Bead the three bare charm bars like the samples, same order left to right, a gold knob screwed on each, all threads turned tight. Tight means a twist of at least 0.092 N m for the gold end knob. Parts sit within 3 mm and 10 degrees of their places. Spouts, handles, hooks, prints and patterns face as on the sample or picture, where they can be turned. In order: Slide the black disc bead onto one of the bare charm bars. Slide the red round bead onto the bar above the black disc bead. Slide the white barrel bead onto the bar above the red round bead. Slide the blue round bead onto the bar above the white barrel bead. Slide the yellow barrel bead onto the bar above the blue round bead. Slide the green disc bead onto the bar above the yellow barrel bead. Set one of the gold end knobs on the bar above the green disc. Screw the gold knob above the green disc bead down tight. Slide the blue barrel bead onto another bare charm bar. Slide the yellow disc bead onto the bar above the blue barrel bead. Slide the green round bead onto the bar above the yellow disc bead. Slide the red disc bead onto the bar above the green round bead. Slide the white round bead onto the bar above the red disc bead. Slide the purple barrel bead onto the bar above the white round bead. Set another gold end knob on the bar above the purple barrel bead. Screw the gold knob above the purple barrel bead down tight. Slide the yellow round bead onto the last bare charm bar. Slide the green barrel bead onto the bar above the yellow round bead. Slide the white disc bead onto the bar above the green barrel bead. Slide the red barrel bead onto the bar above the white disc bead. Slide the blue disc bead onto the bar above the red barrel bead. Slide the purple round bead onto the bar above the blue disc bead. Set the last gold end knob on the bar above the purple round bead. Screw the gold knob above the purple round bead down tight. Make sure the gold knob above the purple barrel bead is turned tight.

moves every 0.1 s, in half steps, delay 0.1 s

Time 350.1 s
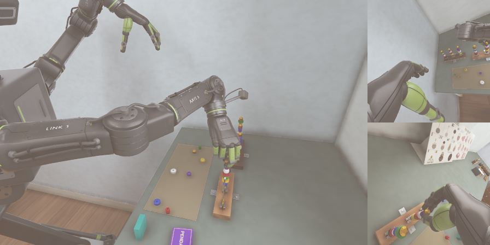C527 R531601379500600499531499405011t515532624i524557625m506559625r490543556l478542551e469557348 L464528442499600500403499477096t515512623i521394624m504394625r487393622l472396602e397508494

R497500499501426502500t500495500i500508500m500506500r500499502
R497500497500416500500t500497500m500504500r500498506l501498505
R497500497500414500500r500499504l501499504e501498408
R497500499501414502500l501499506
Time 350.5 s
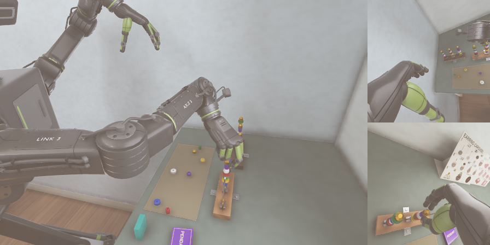C527 R531601379500600500576500435022t515528624i524565625m506566625r490541560l478540554e470558328 L464528442500600500403500477096t515512623i521394624m504394625r487393622l472396602e397508494

R498498501501414502500r500500502
R497500499501414502500l500499504
R497500499501414502500r500500502l500500502
R497498499502414499500r500500502l500500501e484506440
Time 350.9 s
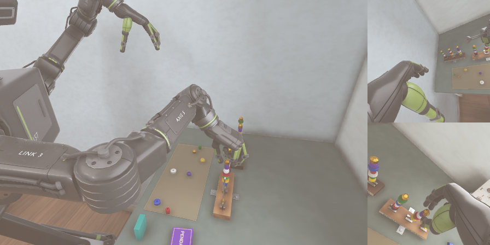C527 R531602379499600499600501494022t515528624i524565625m506566625r490541563l479539559e468559312 L464528442500600500403500477096t515512623i521394624m504394625r487393622l472396602e397508494

R497496499502420499500r500500502
R499496498502450499500r500500502
R500498500502482499500r500500502
hold
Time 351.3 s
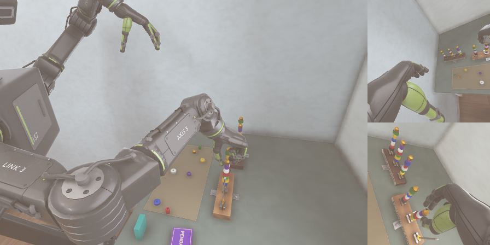C527 R531601379500600500592500540022t515528624i524565625m506566625r490541565l478539559e466560305 L464528441500600500403500477096t515512623i521394624m504394625r487393622l472396602e397507494

hold
hold
hold
R497500499
R497502499
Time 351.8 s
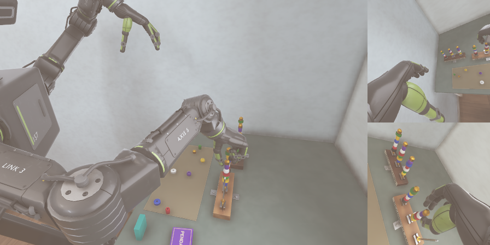C527 R531601379500600500592500540022t515528624i524565625m506566625r490541566l478539559e466560305 L464528442500600500403500477096t515512623i521394624m504394625r487393622l472396602e397507494

R498502501498500501500
hold
R498496501500500500500
hold
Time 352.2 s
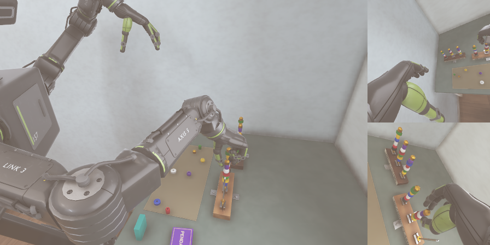C527 R531602379499600500592501540022t515528624i524565625m506566625r490541566l478539559e466560306 L464528442500600500403500477096t515512623i521394624m504394625r487393622l472396602e397507494

R497496499t500503500i500497500m500495500
R495496498
Rt500503500i500497500m500495500
Rt500503500i500497500m500495500
Ri500497500m500495500
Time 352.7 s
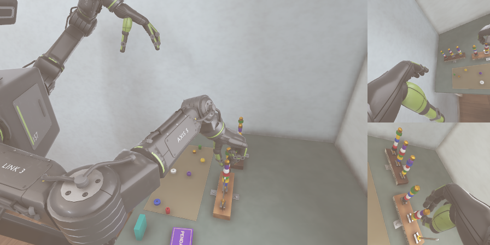C527 R530602379499600500592501540014t515532624i524562625m506560625r490541566l478539559e466560305 L464528442500600500403500477096t515512623i521394624m504394625r487393622l472396602e397507494

Rt500503501i500497501m500498500
Rt500503501i500496501m500501500
Rt500504500i500495500
Rt500499500i500493500
